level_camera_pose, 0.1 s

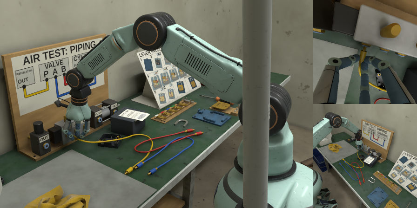R -291 618 1110, -13 99 10, 76 3 65, 6, tips 0 -22 146, 6 2 147, -4 2 146. Base. Camera 676, 1 40 92, 100 -2 0
R427655528487599510576503565006t500500500i500500500m500500500 B500500500

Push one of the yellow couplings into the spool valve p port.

R426655528487599510576503565023t500523488i467483471m529484474
